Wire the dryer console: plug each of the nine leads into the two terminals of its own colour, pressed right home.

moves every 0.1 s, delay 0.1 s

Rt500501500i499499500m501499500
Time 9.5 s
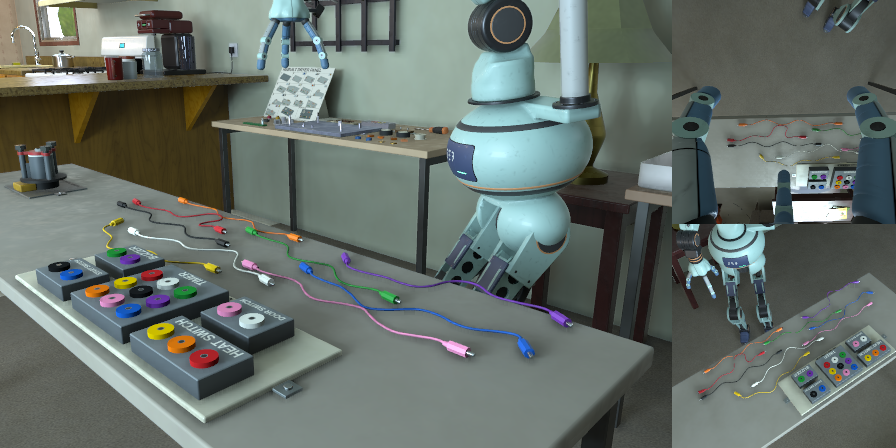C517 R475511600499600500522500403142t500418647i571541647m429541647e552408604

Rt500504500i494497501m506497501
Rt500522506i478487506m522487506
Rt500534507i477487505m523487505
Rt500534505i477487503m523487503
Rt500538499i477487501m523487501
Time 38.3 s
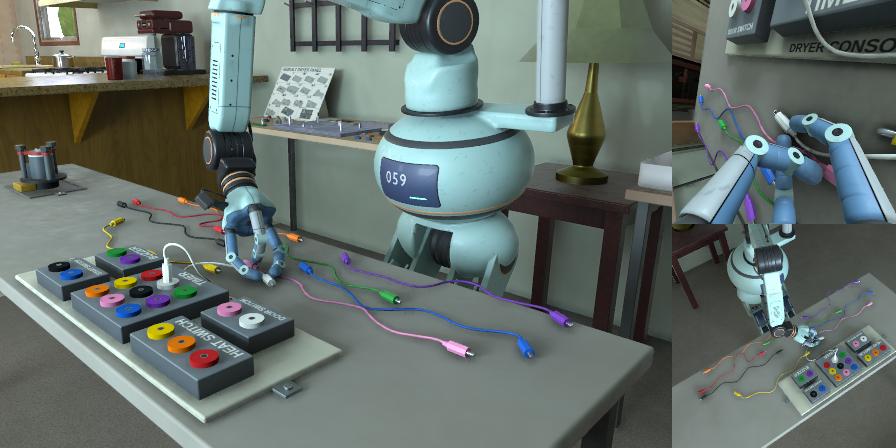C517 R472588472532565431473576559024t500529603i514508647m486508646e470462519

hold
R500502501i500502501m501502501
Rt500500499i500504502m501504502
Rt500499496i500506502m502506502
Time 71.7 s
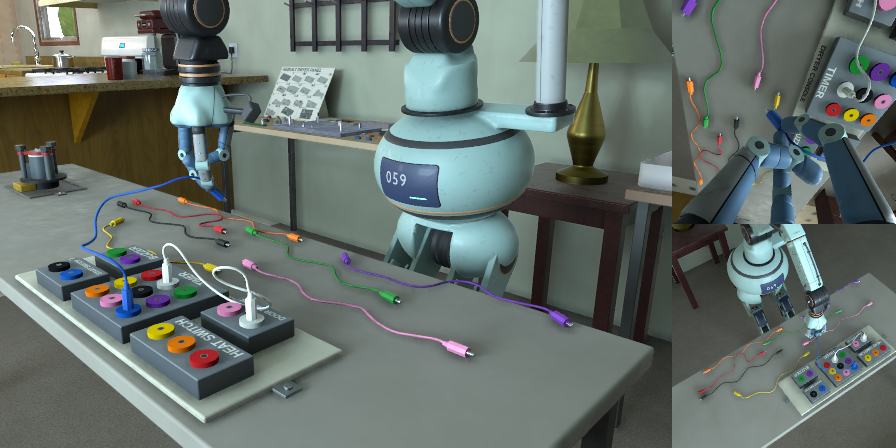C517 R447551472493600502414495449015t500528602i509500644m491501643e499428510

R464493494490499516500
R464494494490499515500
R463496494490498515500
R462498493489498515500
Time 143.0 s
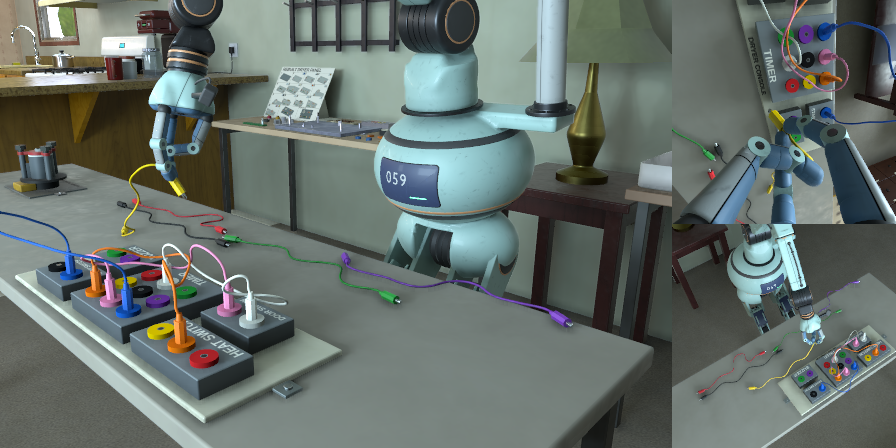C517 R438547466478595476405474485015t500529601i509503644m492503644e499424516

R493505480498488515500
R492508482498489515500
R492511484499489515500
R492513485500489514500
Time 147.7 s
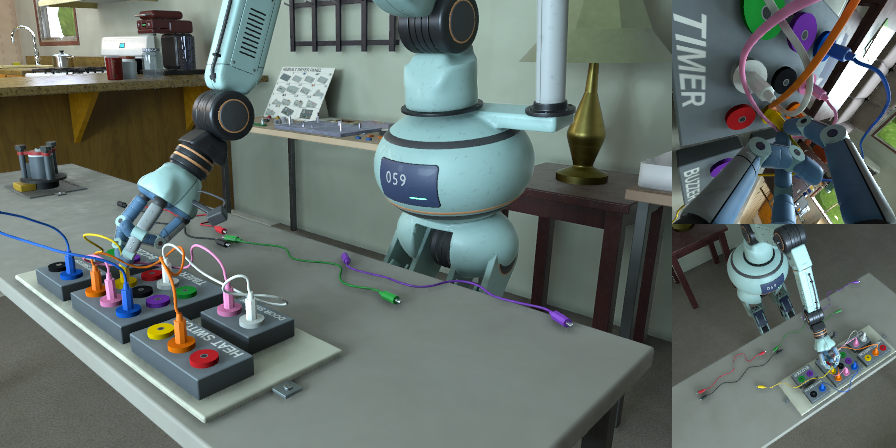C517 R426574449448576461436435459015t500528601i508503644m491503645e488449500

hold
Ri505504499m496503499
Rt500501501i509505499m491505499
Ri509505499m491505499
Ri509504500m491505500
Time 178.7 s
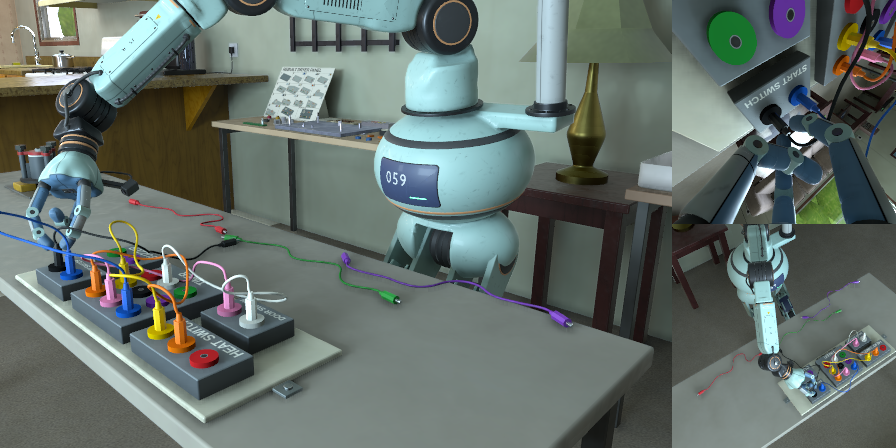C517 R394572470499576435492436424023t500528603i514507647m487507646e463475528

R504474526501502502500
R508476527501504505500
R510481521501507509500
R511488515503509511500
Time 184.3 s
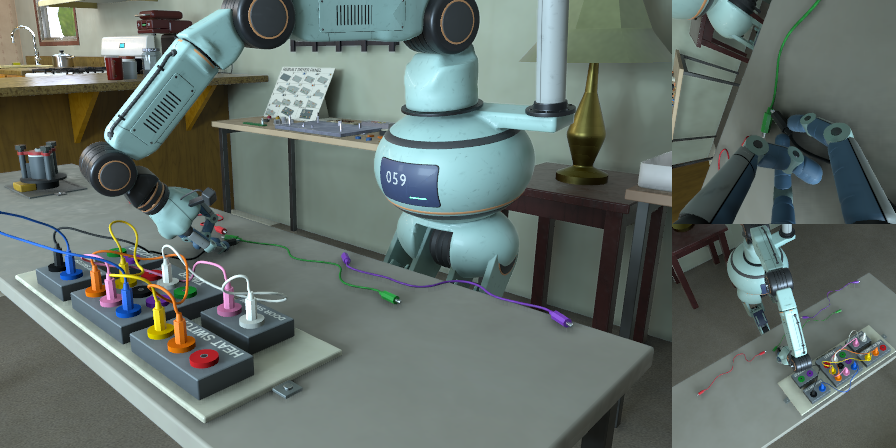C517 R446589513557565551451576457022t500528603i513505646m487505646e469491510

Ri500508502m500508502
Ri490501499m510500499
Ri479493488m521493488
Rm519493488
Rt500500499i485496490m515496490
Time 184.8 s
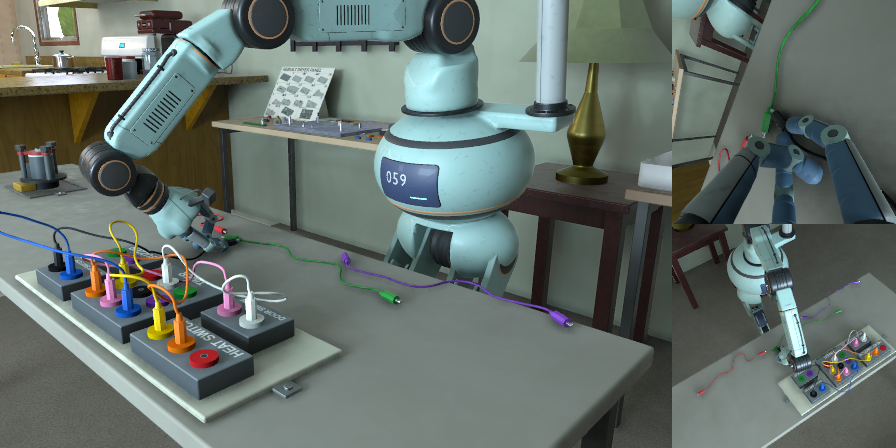C517 R446589513557565551451576457015t500528603i509504645m492504645e469491510

Ri485500492m514499493
hold
Rt500500501
hold
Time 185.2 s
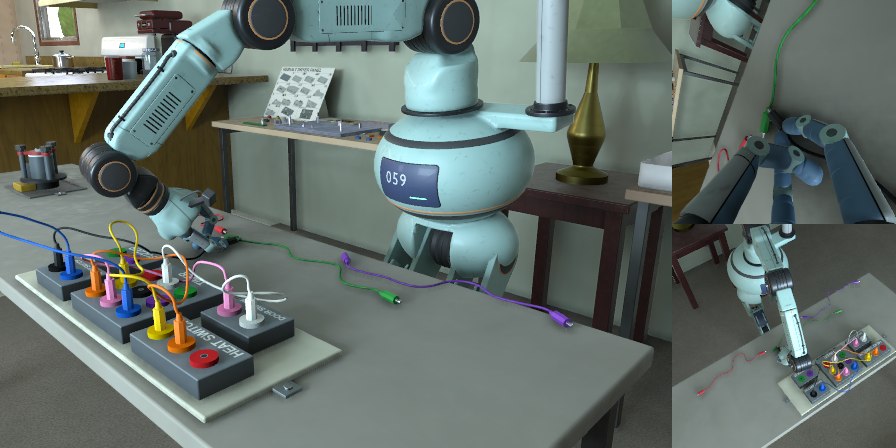C517 R446589513557565551451576457015t500528602i509503644m491503644e469491510

hold
hold
hold
hold
R500485498496500502500
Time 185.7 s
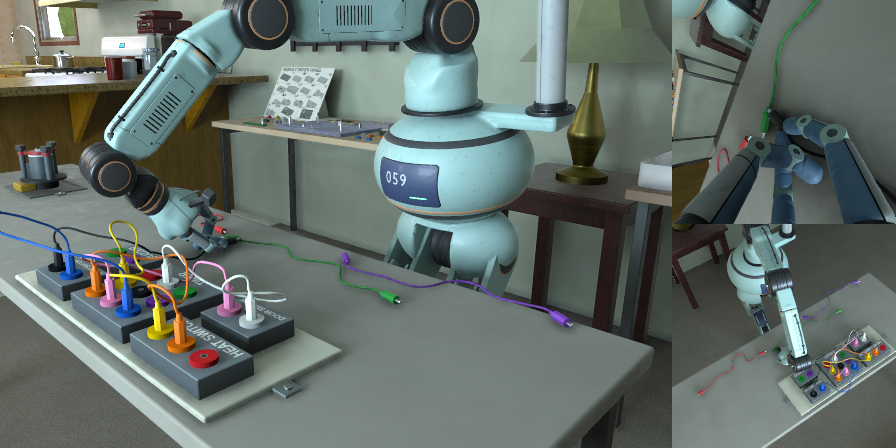C517 R446588513556565551451576456015t500528603i509503644m491503644e469491510

R500469497492500505500
R500461496488500508500
R501461495486500510500
R502461493485500510500
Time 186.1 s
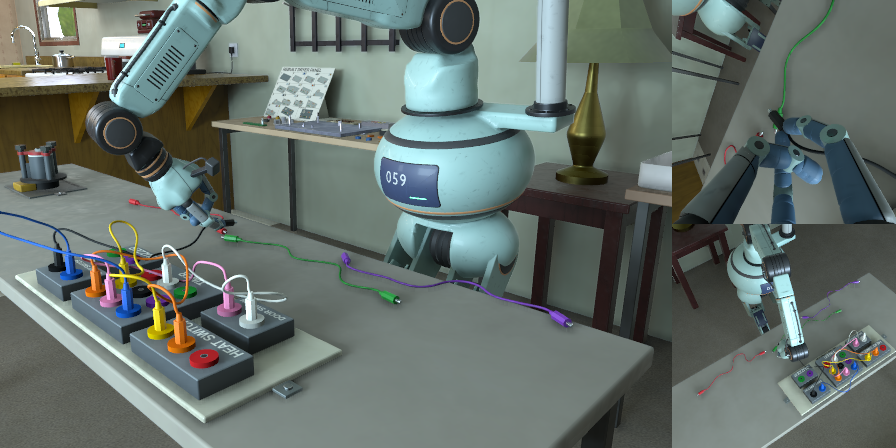C517 R446572511547580537443559444015t500528603i509503644m491503644e472464513

R502463491485501511500
R503464487485502512500
R505466483486502512500
R506470478486502512500
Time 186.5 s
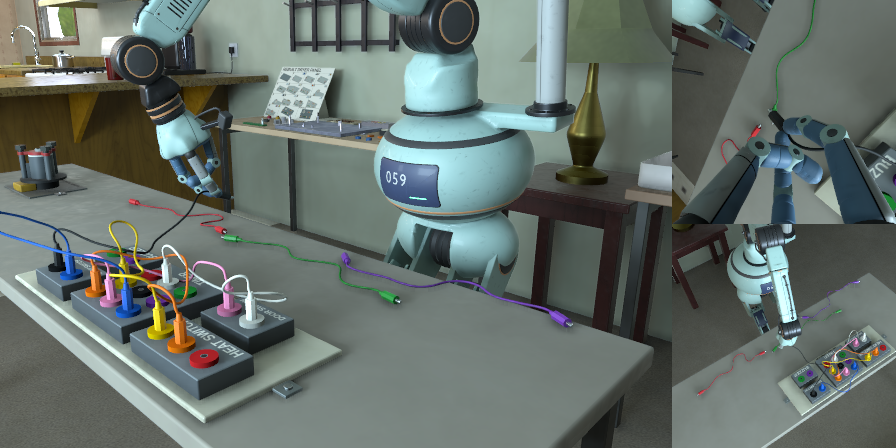C517 R447559505533592520434538435015t500528603i509503644m491503644e482440518

R507474474486503512500
R509478470486503512500
R509483467487504512500
R507486464487504513500
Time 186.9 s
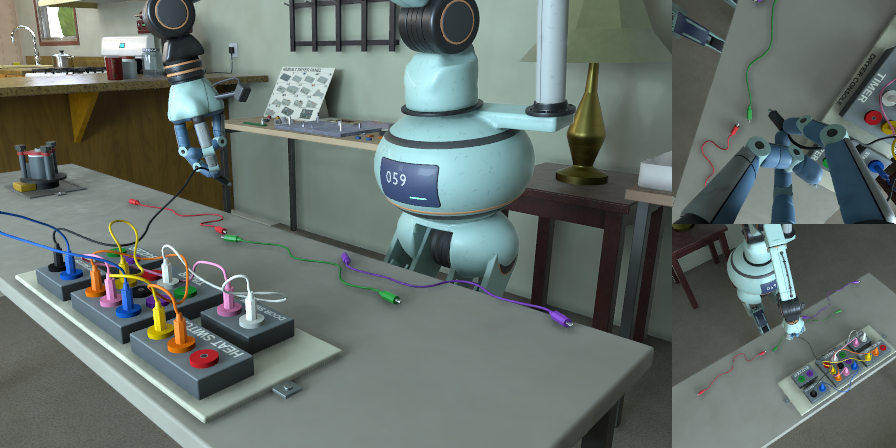C517 R450549489513599496425507434015t500528603i509503644m491503644e494425520

R505489464488504514500
R502491463488505514500
R499493462488505514500
R496496462489505514500
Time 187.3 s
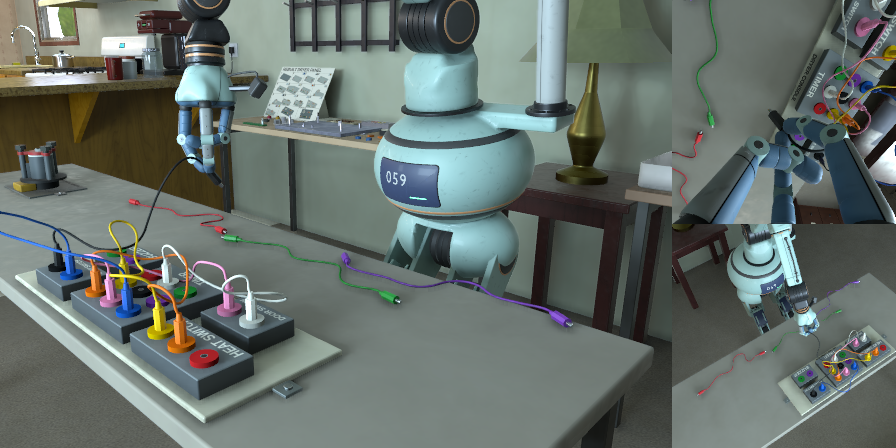C517 R450545475493598481422483439015t500528603i509503644m491503644e503420519

R494499462489506514500
R492503462489506514500
R489508462489506515500
R488514466491507515500
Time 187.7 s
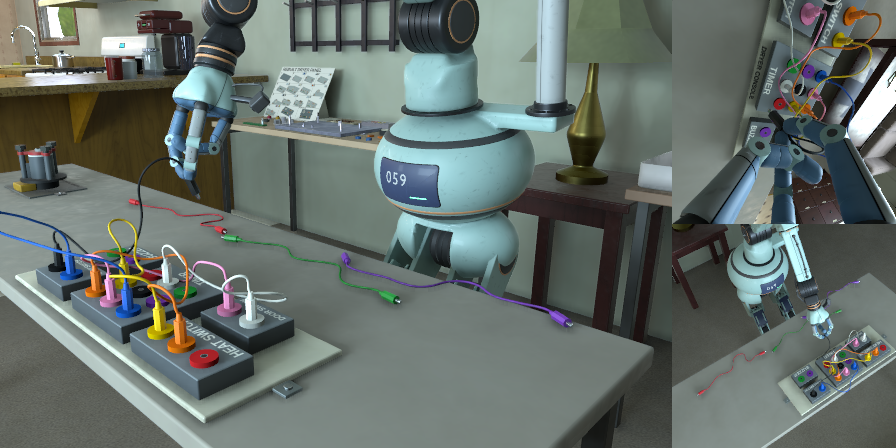C517 R446546457471590468424457451015t500528603i509503644m491503644e504421513

R487519470493507514500
R487523472495507514500
R487527477496507514500
R486532482497506512500
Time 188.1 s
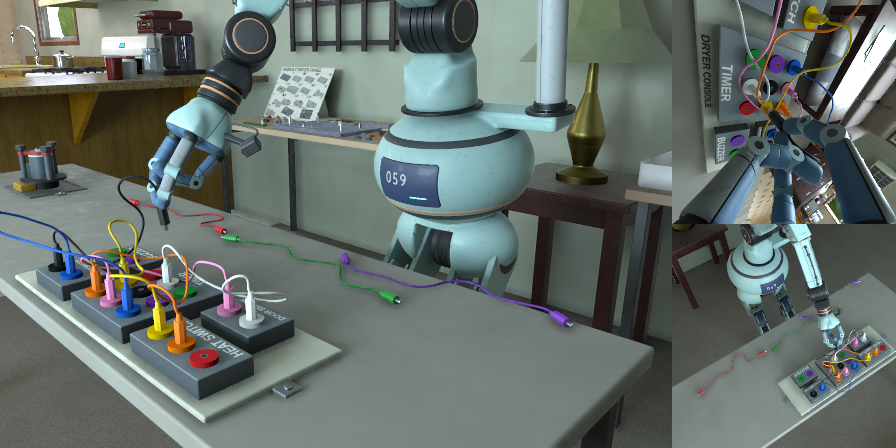C517 R439555446449579465430439463015t500528603i509503644m491503644e502432502

R486534485498505508500
R489529489
R492523493500501501500
R495512497
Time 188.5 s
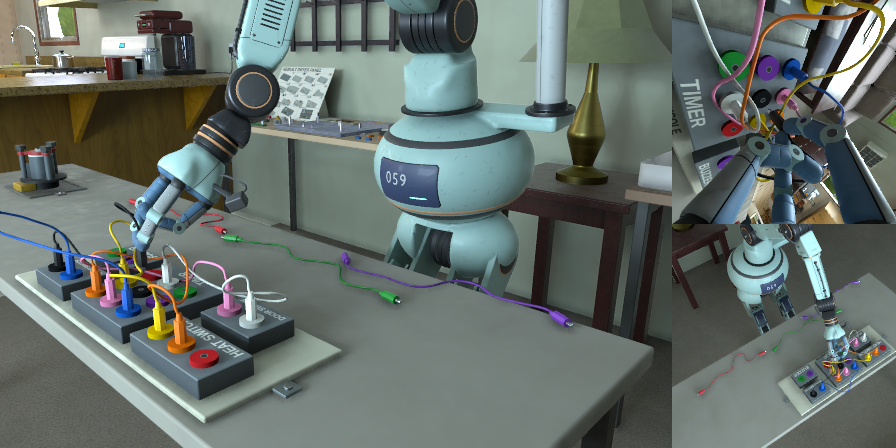C517 R434567441442575467433434467015t500528603i509503644m491503644e497444494

hold
hold
hold
hold
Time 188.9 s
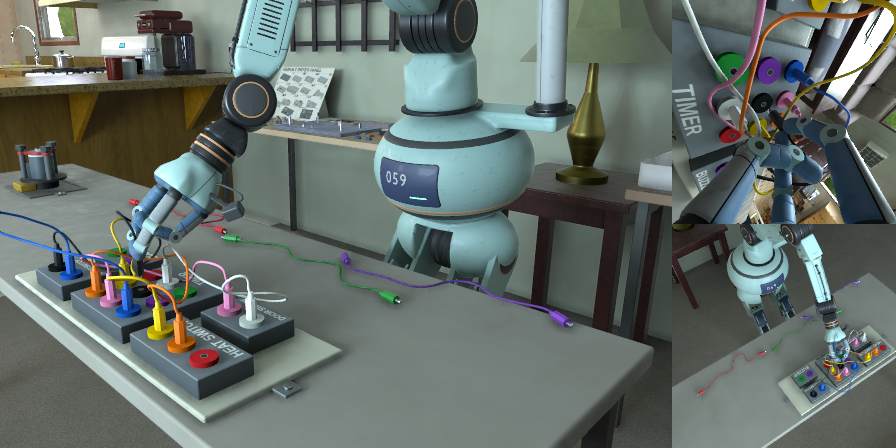C517 R434568441442575467433433467015t500528603i509503644m491503644e497445494

hold
hold
R501504500
R501507501501500499500
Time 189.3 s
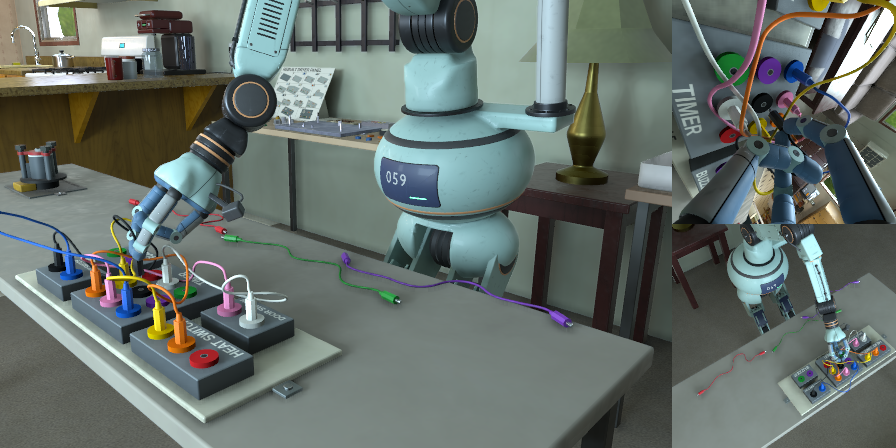C517 R434569441442575467433434467015t500528603i509503644m491503644e497446494

R501508500
R500507500500500499500
R500506500
R499505500
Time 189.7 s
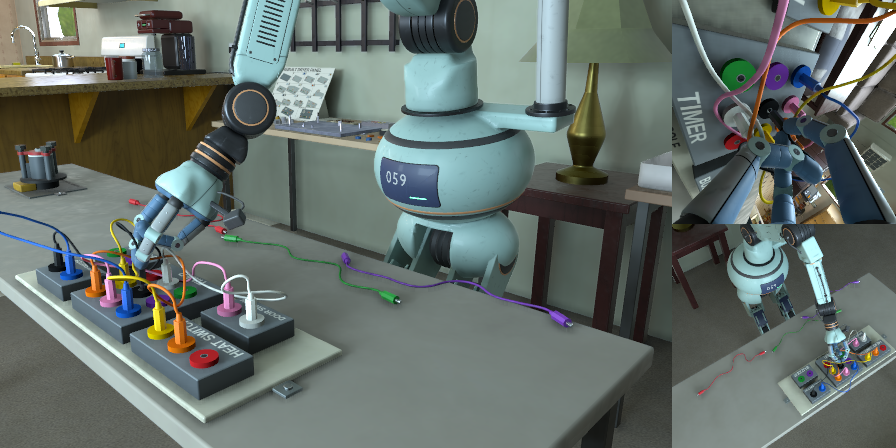C517 R434572441443576467432435467015t500528603i509503644m492503645e496448493

R500506501
R501506501
hold
hold
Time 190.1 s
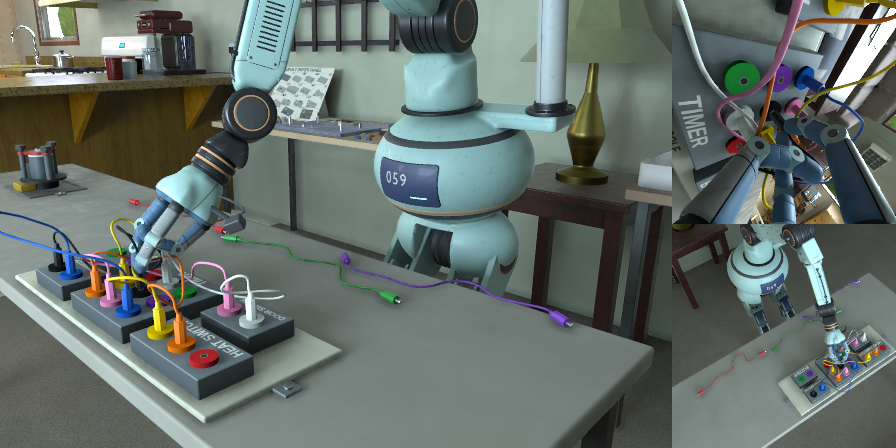C517 R434573441443575467432434467016t500529602i509504644m492504645e496449492

R500503500
hold
hold
R500504500
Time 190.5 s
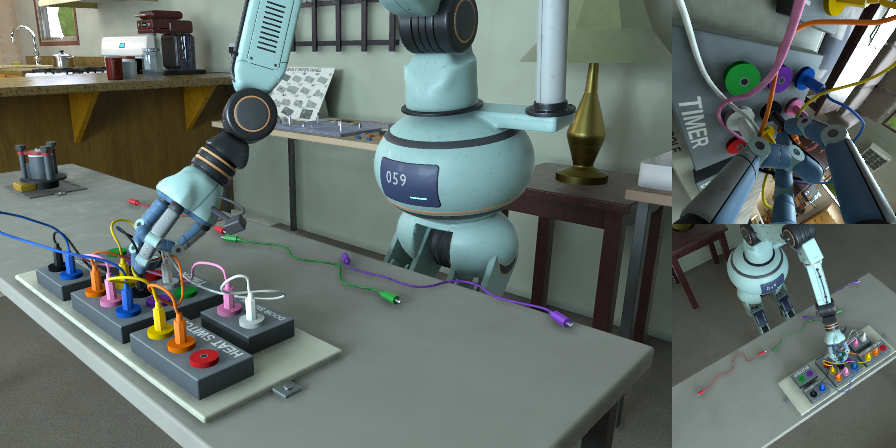C517 R434573441443575467432434467016t500528603i509504644m492504645e496449492

R500506500
R501507501
R501507501
R501507501
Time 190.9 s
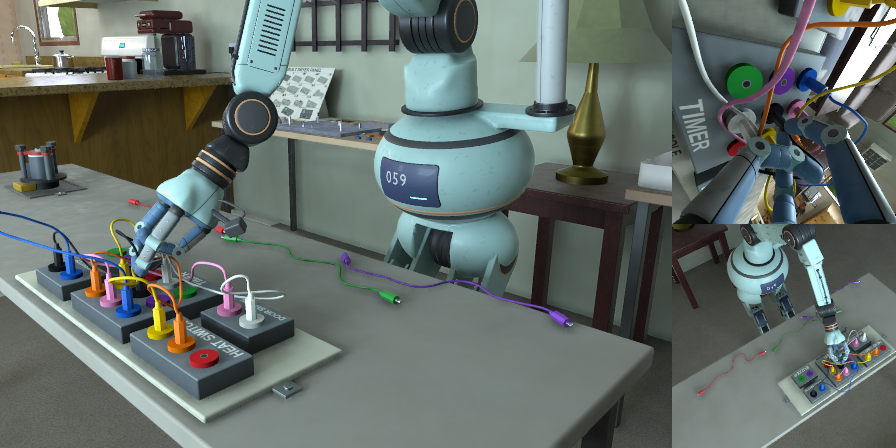C517 R434575441443575467432434467017t500529602i509505645m492506645e495450492

R501508501
hold
Rm514494492
Ri485494491
hold
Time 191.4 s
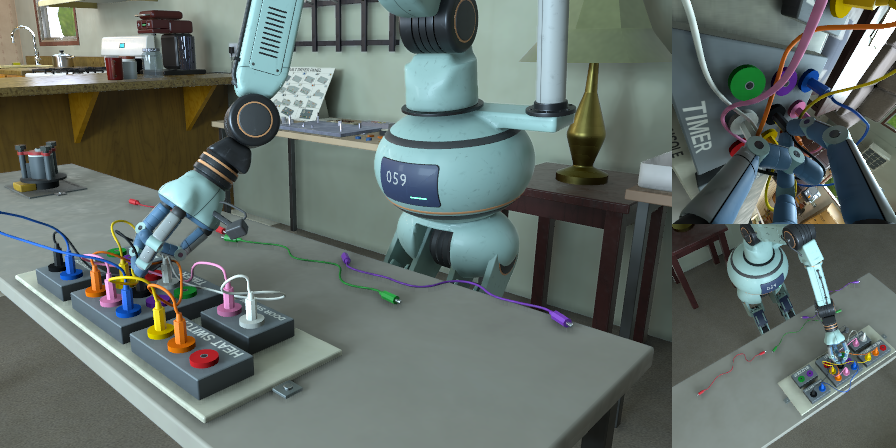C517 R434575441443575467433434467018t500529602i509507645m492508645e495450492

R500506500t500500499
R499501499
R498496499
hold
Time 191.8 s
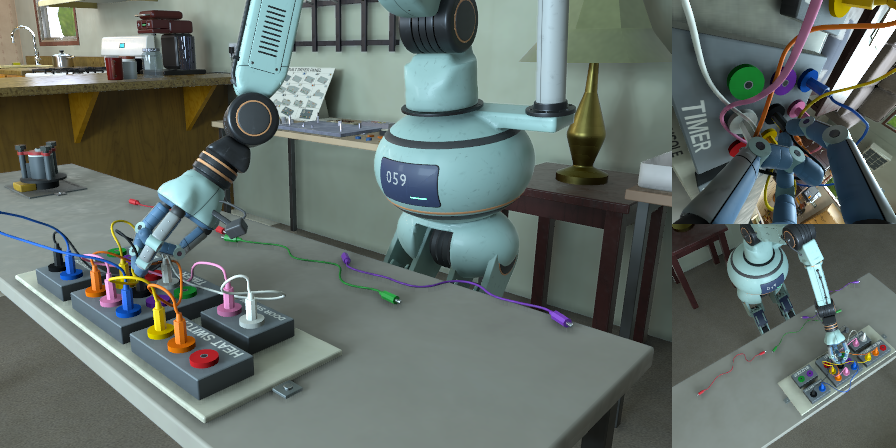C517 R434574441443576467432435467016t500529601i509505644m491505645e495450492

R499498500t500500501
hold
R500499500i485498492m514498493
Ri504503499m497503499
Ri509506499m491506499
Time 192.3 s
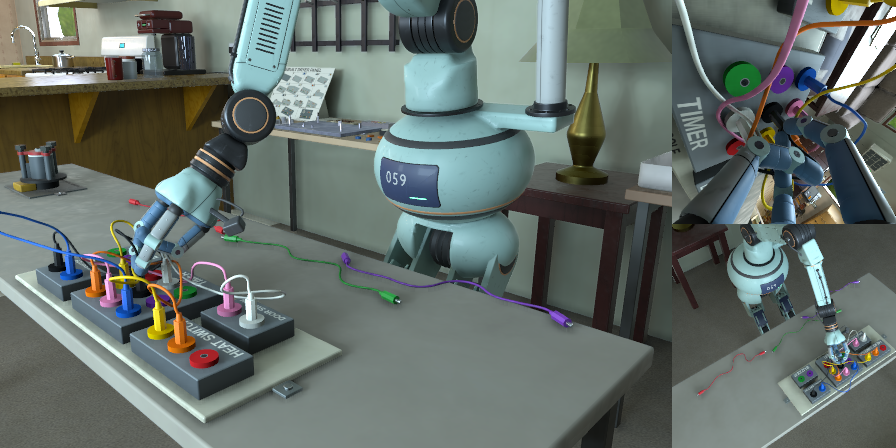C517 R434574441443576467432435467018t500529602i510504644m490504644e495449492

Rm491506499
Ri509505500m491506500
Rt500499499i501501502m498501502
Ri498499503m502499503
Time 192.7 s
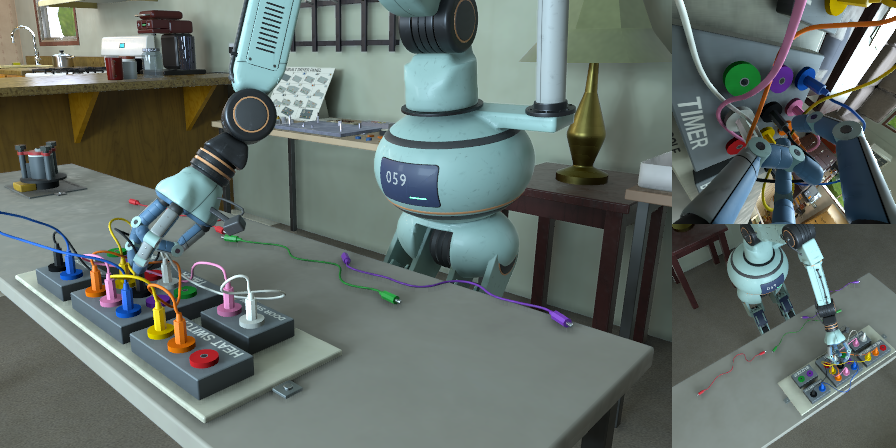C517 R434574441443576467432435467030t500528601i518509644m482509644e495449492

Ri496498503m504498503
Rt500500501i496499502
hold
hold
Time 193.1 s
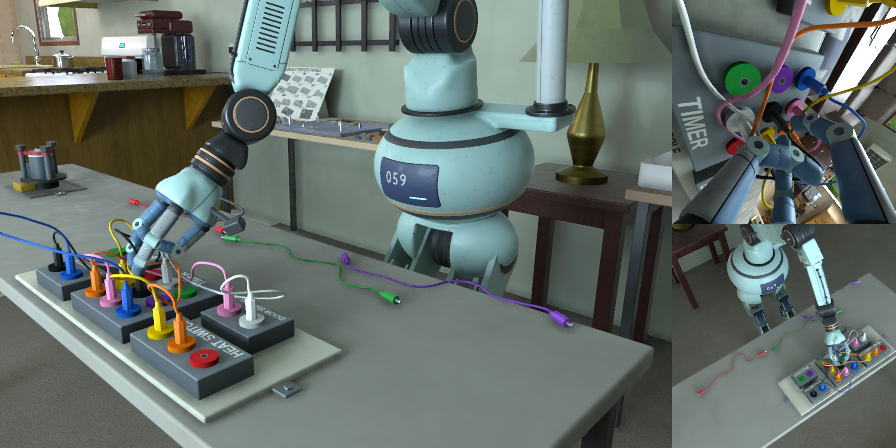C517 R434574441443576467432435467024t500528602i513508647m486507647e495449492

Rm501500500
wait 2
R508491504
R515481509501500500500
R520475515502498498500
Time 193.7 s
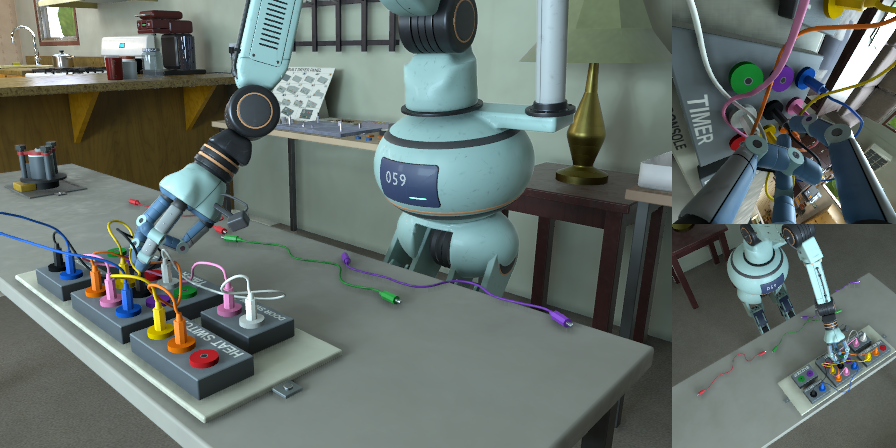C517 R438568444444576468432435466023t500528602i513508647m487508647e498445494

R522476519503495497500
R519481518504491495500
R513489515506488494500
R509493514507487493500
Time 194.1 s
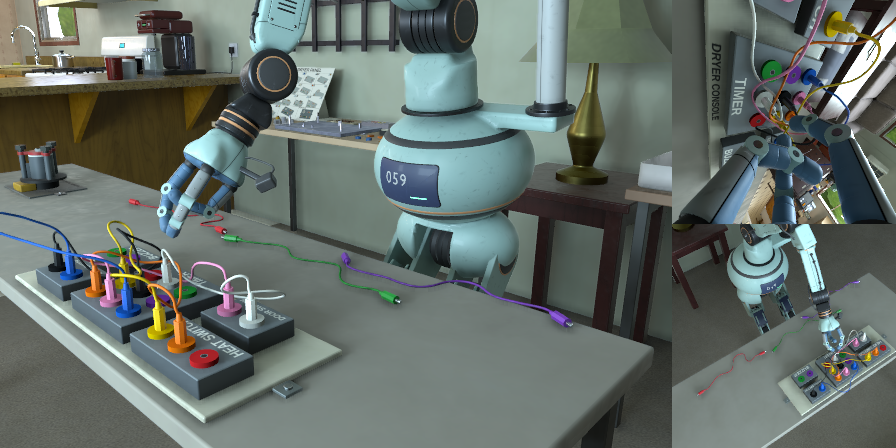C517 R445562450452581466433441454023t500528602i513508647m487508647e501433501

R508495513508487493500
R507496513509488494500
R507498513509488494500
R506499514510488494500
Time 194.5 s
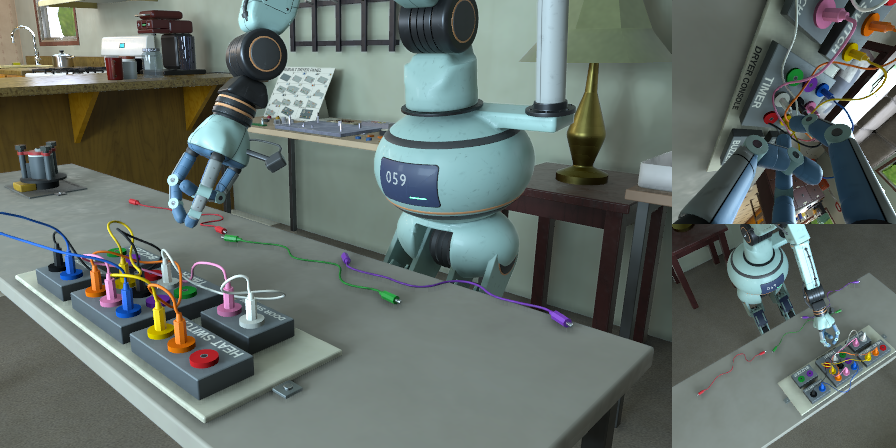C517 R449560456466589469439455435023t500528602i513508647m487508647e501429506

R506499515511488494500
R506500516512488495500
R506501516513488496500
R506503515513488496500
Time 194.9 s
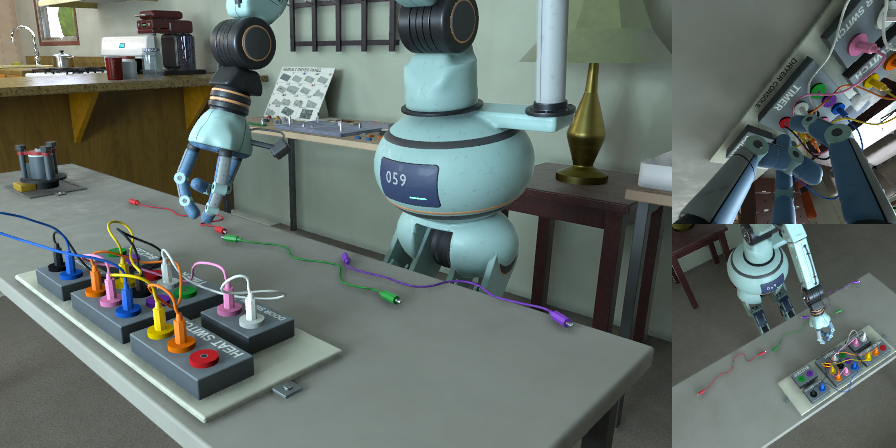C517 R452560463478596481449472418023t500528602i513508647m487508647e501428508

R506503516513488496500
R505504516513488496500
R505504515514488497500
R505504515514488497500
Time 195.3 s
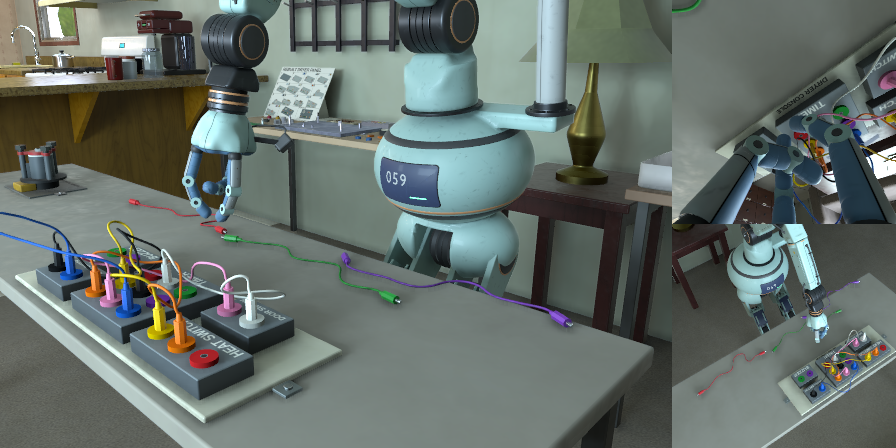C517 R455562472486599499467495406023t500528602i513508647m487508647e500429507

R505504515513488497500
R505505515513487498500
R505505515514487498500
R505505515513487498500
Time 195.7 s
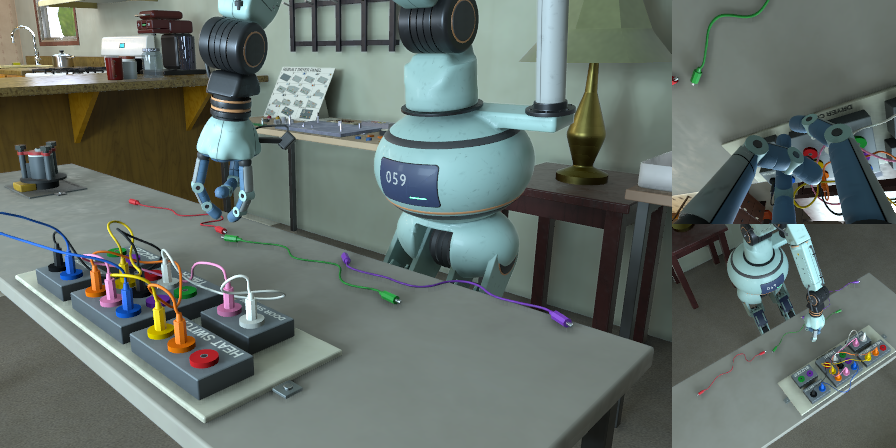C517 R458564479488598516486515402023t500528602i513508647m487508647e500431504

R505505515513487499500
R506505515513487500500
R506505515513487500500
R506505515512487501500
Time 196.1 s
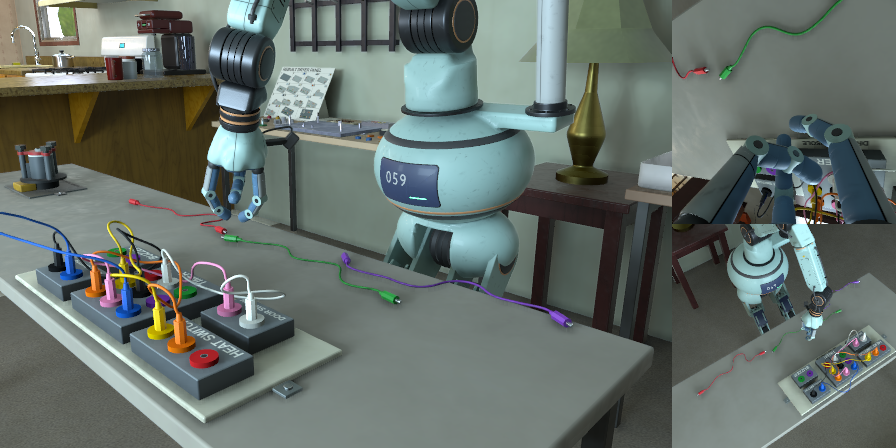C517 R460566485485594530503531405023t500528602i513508647m487508647e500434501

R506505516512486501500
R506505516512486501500
R506505516512486502500
R506505516511486502500
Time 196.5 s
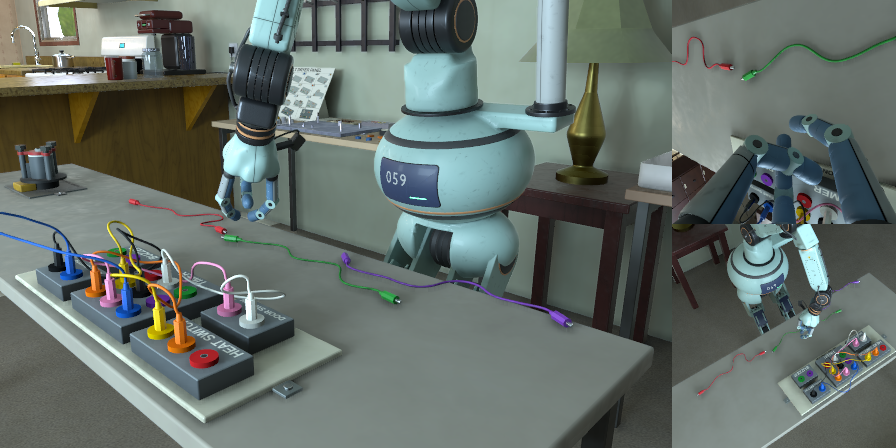C517 R462568492475587542521547415023t500528602i513508647m487508647e502436497

R506506517511485502500
R506506518510485502500
R506506517509484503500
R506506517509484503500
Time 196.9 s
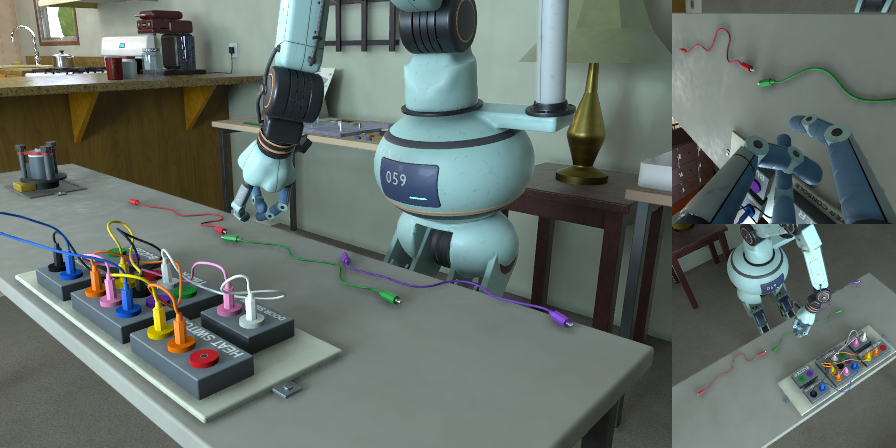C517 R464571500462579547538560430023t500528602i513508647m487508647e504439494

R506507518509484503500
R505507519508484503500
R504508519507484503500
R503509519507483503500
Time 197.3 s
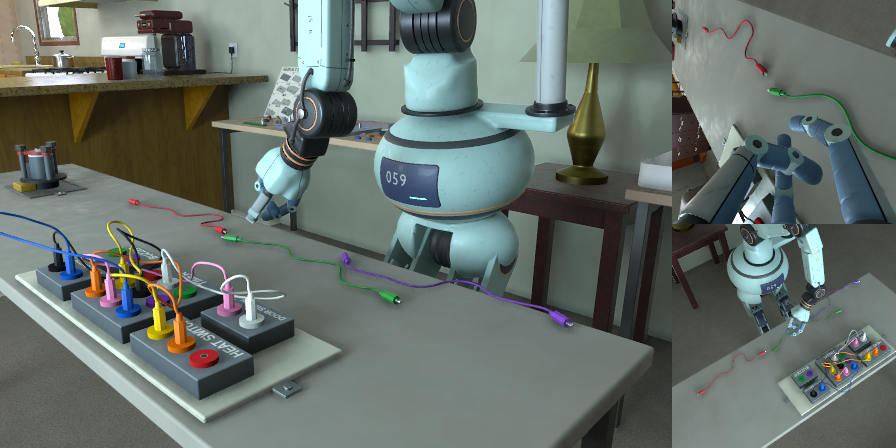C517 R466574508447572546550570448023t500528602i513508647m487508647e504443490

R501510518506483503500
R499512517505483503500
R497513516504483503500
R494514511502486502500
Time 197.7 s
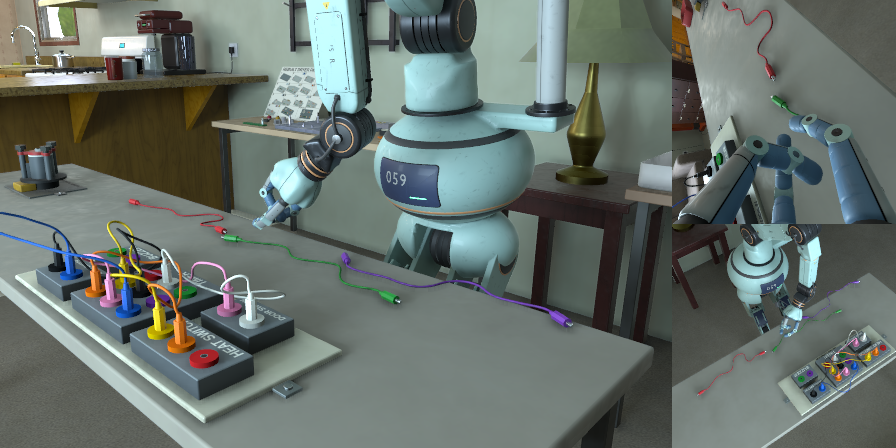C517 R465579515434566536558575468023t500528602i513508647m487508647e500451487

R491513507501490502500
R494508504
R498503501500498500500
hold
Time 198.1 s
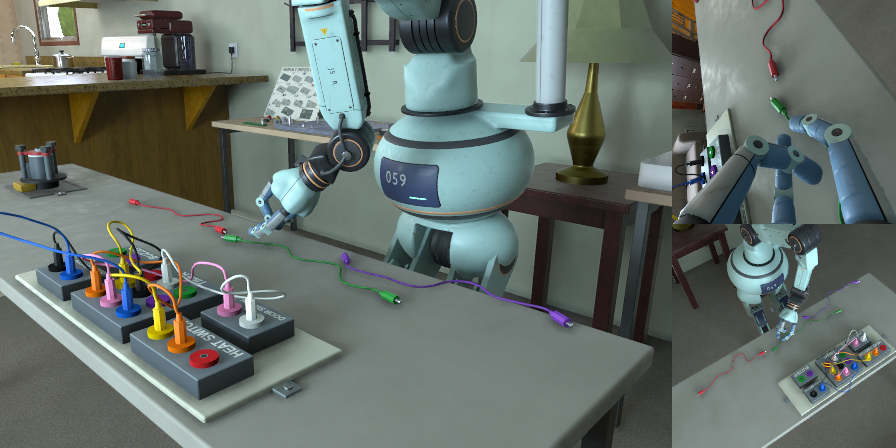C517 R463582517430564530559576474023t500528602i513508647m487508647e496456487

hold
R489503505500499500500
R479507509500498500500
R478509509
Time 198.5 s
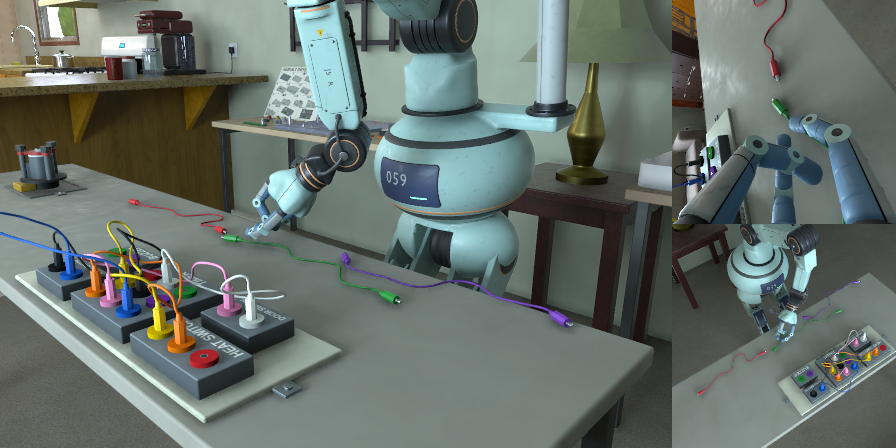C517 R458584519429565529560576475023t500528602i513508647m487508647e492458490

R484509507500499500500
R491508503
R496507502
R500506500
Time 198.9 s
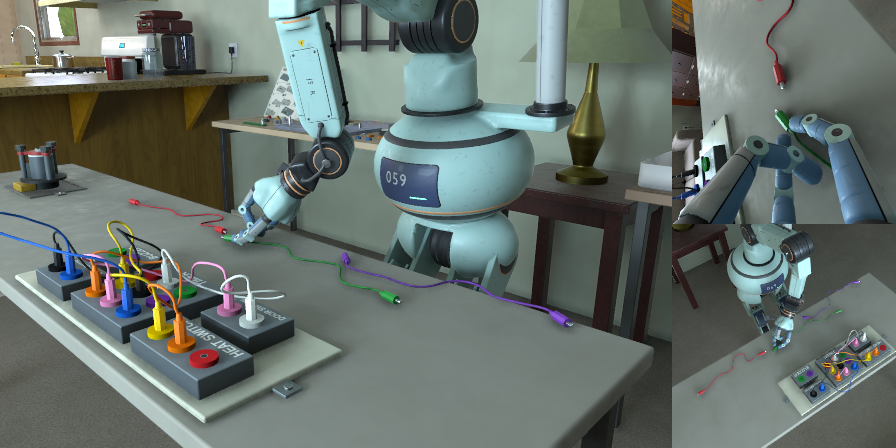C517 R454588521429565528560576476023t500528602i513508647m487508647e488461493

R501505499
R501503499
R501502500i500502500m500502500
Ri499504500m499504501
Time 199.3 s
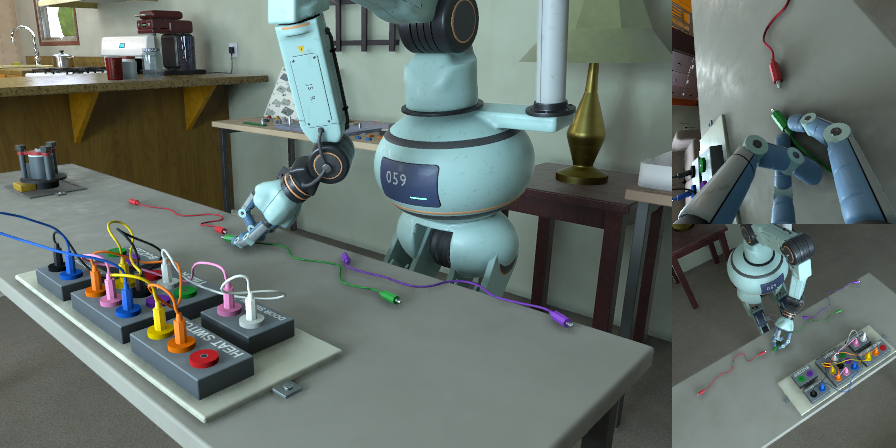C517 R454589521429564528560577476022t500528602i514506646m487506646e488463492

Ri499506501m499506502
Ri490499499m510498498
Ri480493489m519492489
Ri483493489
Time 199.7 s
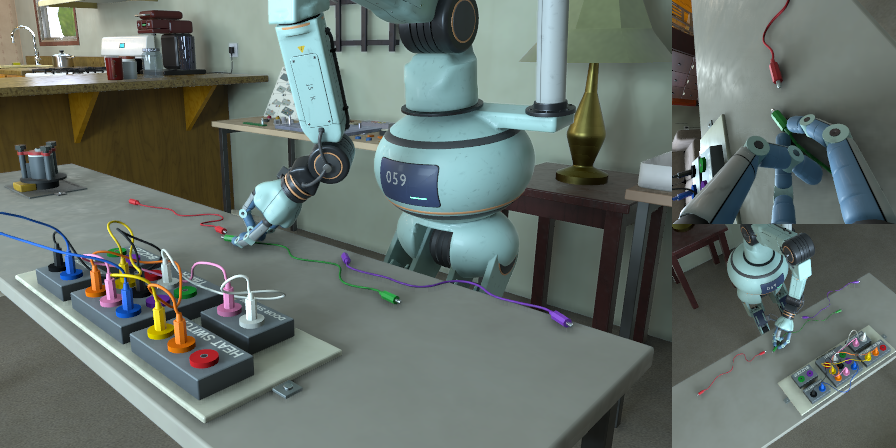C517 R454589521429565528560576476015t500528602i508503645m491503645e488463492

Ri486496491m515495491
Ri488500493m514499493
Ri488502494
Rt500500499
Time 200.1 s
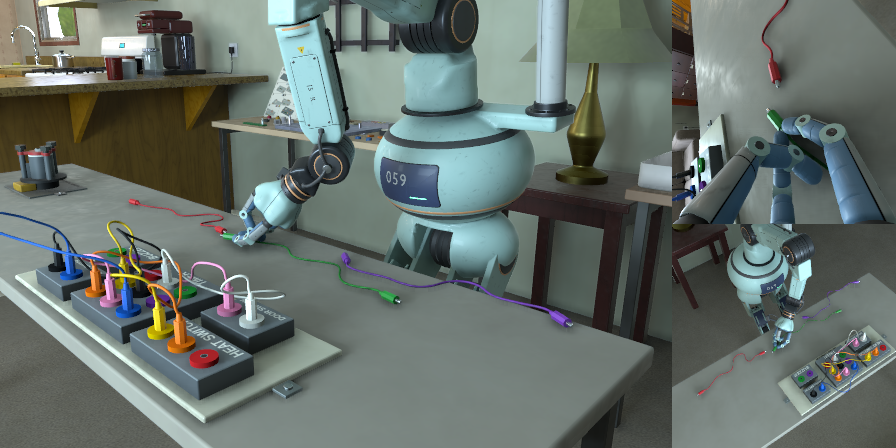C517 R454589521429565528560576476015t500528602i509502644m492502644e488463492

hold
hold
hold
R499488499498505499500
R498476498496510498500
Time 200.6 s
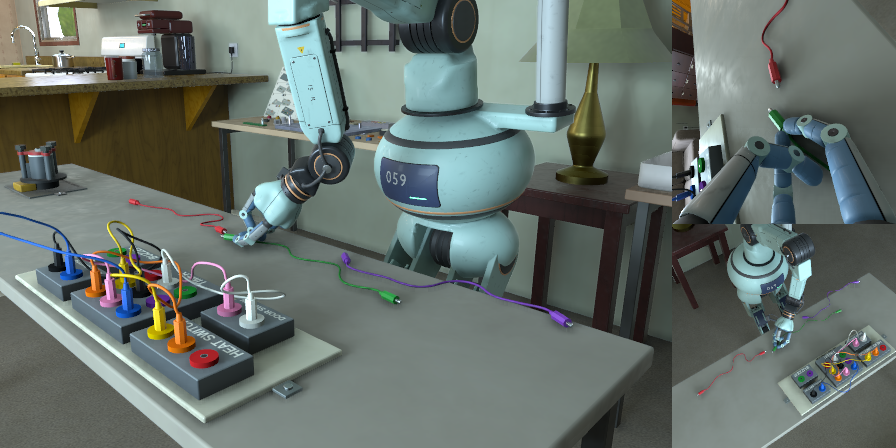C517 R454587521430565530560576473015t500528601i509503644m492503644e488460493

R497473498495513497500
R497475498493515497500
R496476497492516497500
R496478496491516497500
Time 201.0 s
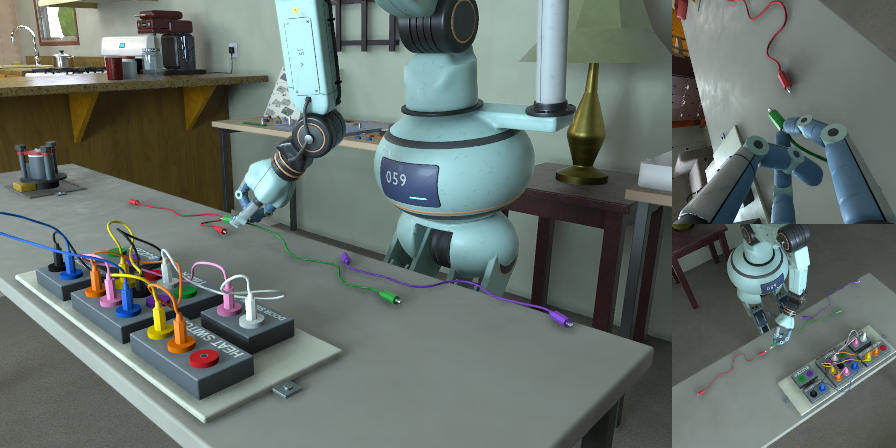C517 R453577520439570536556571456015t500528601i509503644m492503644e493444499

R495478496490516497500
R494479496490516498500
R493480495489515499500
R491481494489514499500
